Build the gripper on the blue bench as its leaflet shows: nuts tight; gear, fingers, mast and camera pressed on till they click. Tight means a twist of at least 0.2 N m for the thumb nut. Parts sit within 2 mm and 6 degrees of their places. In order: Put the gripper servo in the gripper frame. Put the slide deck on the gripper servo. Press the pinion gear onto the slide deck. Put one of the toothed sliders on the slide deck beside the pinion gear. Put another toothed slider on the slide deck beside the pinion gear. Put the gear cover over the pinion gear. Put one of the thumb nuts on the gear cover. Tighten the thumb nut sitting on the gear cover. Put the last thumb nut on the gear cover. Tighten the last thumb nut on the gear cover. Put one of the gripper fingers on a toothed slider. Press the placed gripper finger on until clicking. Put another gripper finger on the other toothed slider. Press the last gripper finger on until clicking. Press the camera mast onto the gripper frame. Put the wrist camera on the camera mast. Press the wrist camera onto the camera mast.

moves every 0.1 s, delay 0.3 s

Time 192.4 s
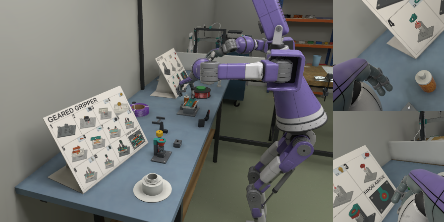C523 R566609723429571498496500600030t516516607i516578608m506544574r490540566e672581724 L530647651500600499584500446069t508499623i524416625m506416625r490460566e551585563

L518501501t515501502
L515501494t513509502
L508502488t507514502
L501501485t502515501
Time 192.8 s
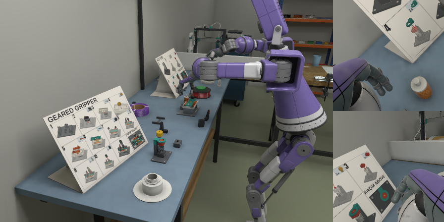C523 R566610723430571497496500600030t516516607i516578608m506544574r490540566e672582724 L532646655500600500584500446047t509478623i524416625m506416625r490460566e552584567

L494501487t497511500
L490500492t496507499
L487500498t495504500
L486500502t493499500
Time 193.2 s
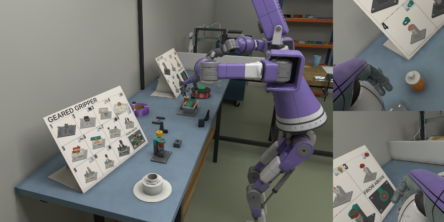C523 R566609723429571497496500600030t516516607i516578608m506544574r490540566e672582724 L536646651500600500584500446058t525489625i524416625m506416625r490460566e551585563

Lt492494500
L494499502t491489500
Lt493486500
Lt497487500
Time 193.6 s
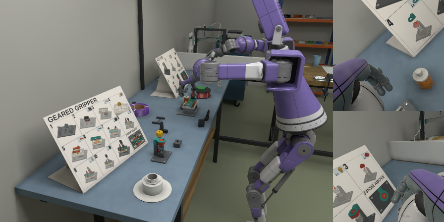C523 R566609723429571497496500600030t516516607i516578608m506544574r490540566e672582724 L532647650500600500584499446072t523503624i524416625m506416625r490460566e551585561

Lt500488500
Lt502490500
Lt503493500
L499500505t504495500
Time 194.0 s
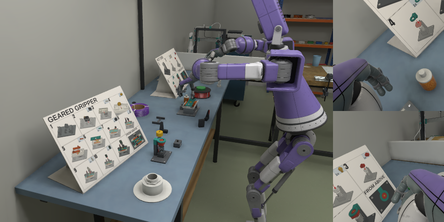C523 R566609723429571497496500600030t516516607i516578608m506544574r490540566e672582724 L531647650500600500584500446063t511494624i524416625m506416625r490460566e551585561

L497500510t505496501
L499500514t506497501
L505500514t507499501
L510501512t507502501e502498511
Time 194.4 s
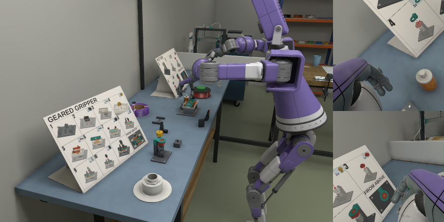C523 R566609723429571497496500600030t516516607i516578608m506544574r490540566e672582724 L531647650500600500584500446057t511488624i524416625m506416625r490460566e551585562

L514501507t507506500
L515501501t505508500
L514501494t502510500
L508500489t499508500
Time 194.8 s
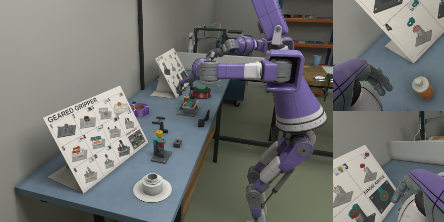C523 R566610723429571497496500600030t516516607i516578608m506544574r490540566e672582724 L531646655500600500584500446051t514482624i524416625m506416625r490460566e552585567

L502500487t497507500
L497500488t496504500
L492500490t494502500
L488500495t495499500
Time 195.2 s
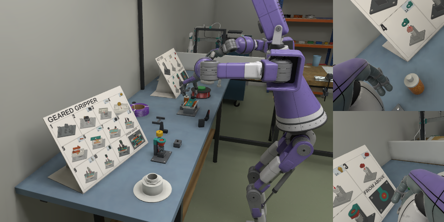C523 R566610723429571497496500600030t516516607i516578608m506544574r490540566e672581724 L536647653500600500584500446059t520490624i524416625m506416625r490460566e552585565

L486500500t496497500
L487500506t496494500
L491500512t497491500e501498511
L497500515t501490500e502498513
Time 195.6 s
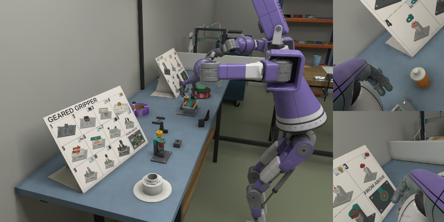C523 R566609723429571497496500600030t516516607i516578608m506544574r490540566e672581724 L535647649500600500584500446066t518496624i524416625m506416625r490460566e551585561

L503500515t505489501e502499513
L510500513t509491501
L515501509t513495501
L517501504t515500501
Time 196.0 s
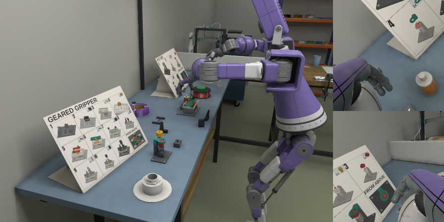C523 R566609723429571498496500600030t516516607i516578608m506544574r490540566e672581724 L530647652500600499584500446064t506495623i524416625m506416625r490460566e552585564

L517501497t515508502
L512501490t509512501
L506502487t503516501
L497501487t498511500
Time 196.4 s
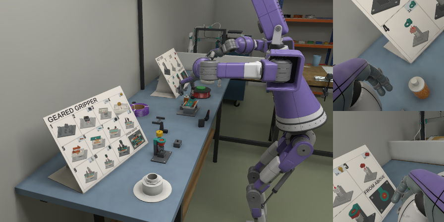C523 R566610723430571497496500600030t516516607i516578608m506544574r490540566e672581724 L533646655500600500584500446047t514477623i524416625m506416625r490460566e552584567

L492500490t496508500
L488500495t495504500
L486500501t494500500
L487500506t493495500
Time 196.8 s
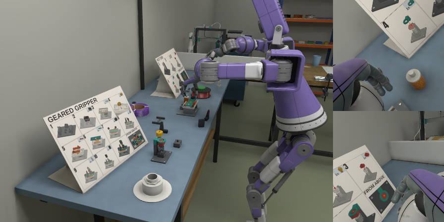C523 R566609723429571497496500600030t516516607i516578608m506544574r490540566e672581724 L536647651500600500584500446061t524492624i524416625m506416625r490460566e551585563

L489500510t492490501
L493500513t491485500e501497512
L496499515t492480500
L501499513t495474500
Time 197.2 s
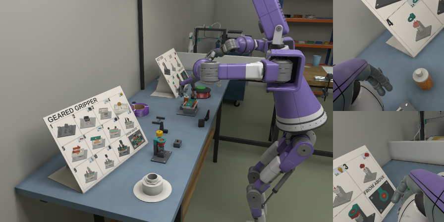C523 R566609723429571497496500600030t516516607i516578608m506544574r490540566e672581724 L532647650501600500584499446074t521504624i524416625m506416625r490460566e551585562

L504499510t500471500
L506499506t504469499
L506499501t508469499
L503499495t510470498
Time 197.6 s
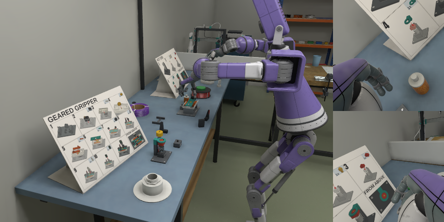C523 R567609723429571498496500600030t516516607i516578608m506544574r490540566e672582724 L534647654501600499584499446076t509507623i524416625m506416625r490460566e552585566

L499499491t506473497
L493500489
L488499490t497485498
L483499493t493488498
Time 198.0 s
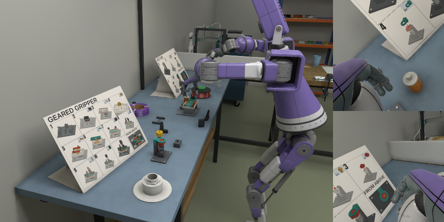C523 R566609723429571497496500600030t516516607i516578608m506544574r490540566e672582724 L537647654500600500584500446062t513493624i524416625m506416625r490460566e552585565

L479500497t490489499
L479500502t487488499e500497503
L482500506t484485499e501496507
L486500509t482480499
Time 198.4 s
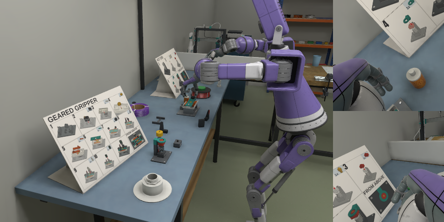C523 R567609723429571497496500600030t516516607i516578608m506544574r490540566e672582724 L536647651501600500584500446055t528486623i524416625m506416625r490460566e551585562

L493501508t480481499
L505501507t481493498
L513499506t498510501
L514499501t505515502
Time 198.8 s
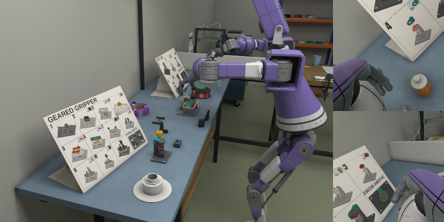C523 R566609723429571497496500600030t516516607i516578608m506544574r490540566e672581724 L531647654500600500585500447050t523481623i524416625m506416625r490460566e552584566

L512500495t507515502
L510502489t506518501
L506502485t502521501
L498502484t496521500
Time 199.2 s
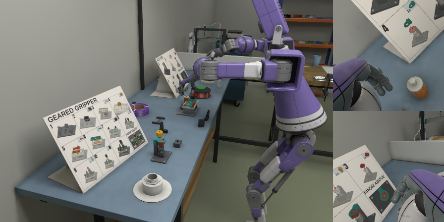C523 R566610723429571497496500600030t516516607i516578608m506544574r490540566e672581724 L534647656499600500584500446045t510476623i524416625m506416625r490460566e552585567

L491502487t493518500
L487501493t493509499
L487500500t497497500
L489500506t499492500e500497505
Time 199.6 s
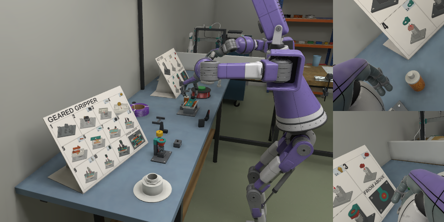C523 R566610723429571497496500600030t516516607i516578608m506544574r490540566e672581724 L536647651500600500584500446062t521493624i524416625m506416625r490460566e551585563

L493500511t501490501
L496499515t503489501
L498499521t506486501
L500499521t510482501
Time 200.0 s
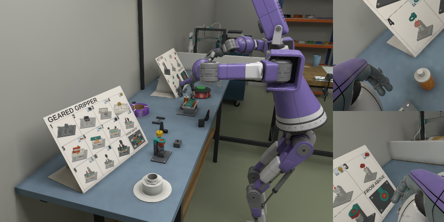C523 R566609723429571497496500600030t516516607i516578608m506544574r490540566e672581724 L531647650500600500584500446069t512500624i524416625m506416625r490460566e551585562

Lt518480501
Lt522479501
Lt518491500
Lt500504501
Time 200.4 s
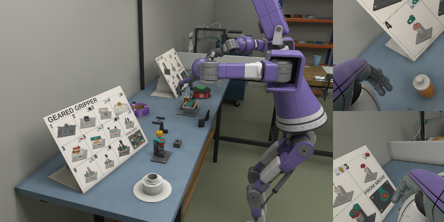C523 R566609723429571498496499600030t516516607i516578608m506544574r490540566e672582724 L530647654500600499584499445070t499500622i524416625m506416625r490460566e552585567

L505500500t495509501
L513500502
L518500499t497505500
L518500491
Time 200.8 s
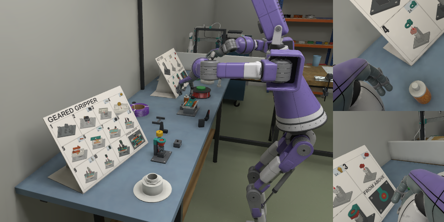C523 R566609723429571497496500600030t516516607i516578608m506544574r490540566e672582724 L531647657500600500584500446051t521482624i524416625m506416625r490460566e552585569

L514500487e498496489
L507500489
L504500490
L505500487
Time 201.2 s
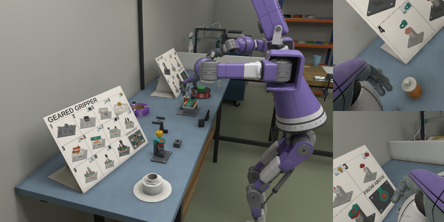C523 R566610723429571497496500600030t516516607i516578608m506544574r490540566e672582724 L537647656500600500584500446060t515490624i524416625m506416625r490460566e552585568

L505500486
L504499489
L502500493
L501500497
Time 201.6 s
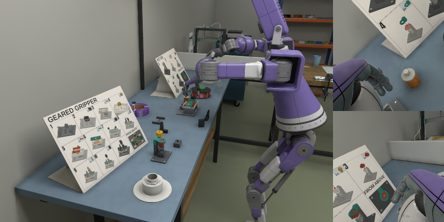C523 R566610723429571497496500600030t516516607i516578608m506544574r490540566e672582724 L540647651500600500584500446060t515491624i524416625m506416625r490460566e551584563

hold
hold
hold
L500500500500483500500t500494500i500506500m500505500
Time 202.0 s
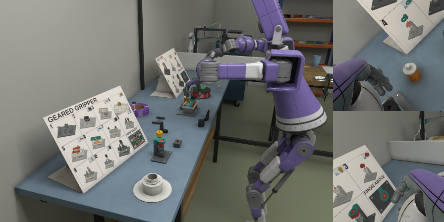C523 R566609723429571497496500600030t516516607i516578608m506544574r490540566e672582724 L541647648500600500584500446060t515491624i524416625m506416625r490460566e551584560

L500500500500466500500t500488500i500512500m500511500e504503528
L500500501500460500500t500488500i500511500m500512500
L500500501500462501500t500497500i500501500m500501500
L501501500500475500500t501492499i499503500m500503500r500500498
Lt500498500i500502500r500500501
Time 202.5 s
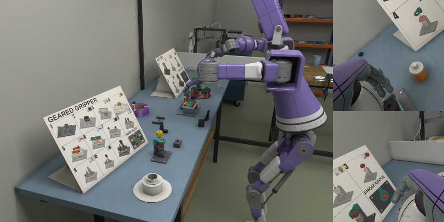C523 R566609723429571498496500600030t516516607i516578608m506544574r490540566e672581724 L541647647500600500595500468049t515485624i524422625m506421625r490460566e552585565

Lt500497500i500503500r500499500
Lt499501500r500500501
Lt500499500i500502500m500502500
Lt500497500i500505500m500504500
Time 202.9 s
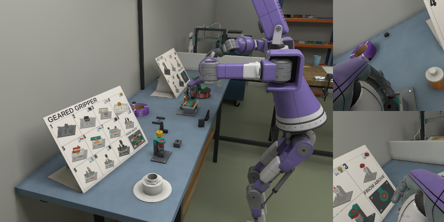C523 R566610723429571497496500600030t516516607i516578608m506544574r490540566e672581724 L541647648500600501600500504034t516476624i523428625m506427625r490460565e554587574

Lt500496500m500504500
Lt500496500i500505500m500504500
Lt500497500i500505500m500504500
Lt500497500i500505500m500504500
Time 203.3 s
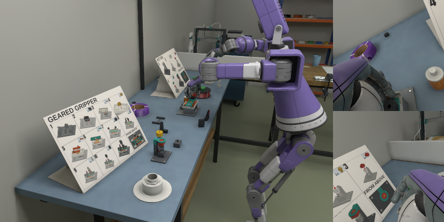C523 R566609723429571497496500600030t516516607i516578608m506544574r490540566e672581724 L541647648500600500600500504028t515475624i524432625m506431625r490460566e554587574

Lt500497500i500505500m500504500
Lt500496500i500500499m500499500
L500500500t500495499i499504499m500503499
Lt501481494i498510497m500509496r500500498
